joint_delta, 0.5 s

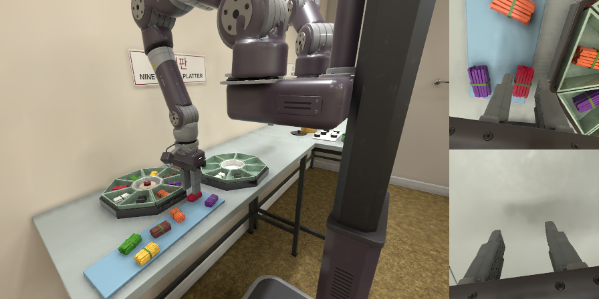R joints 41 42 16 117 -2 4 -46, 302 -401 154, 0 -1 -100, -12 99 -1, 55. L joints 2 53 33 116 -1 -23 -89, 277 196 57, 0 0 -100, 100 5 0, 31. Torso joints 900. Base. Camera -167 553 372, 61 -72 -33, -77 -63 -4

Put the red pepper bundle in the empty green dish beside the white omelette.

R500500500500499500501500 L499530504472503494488500 B500500500
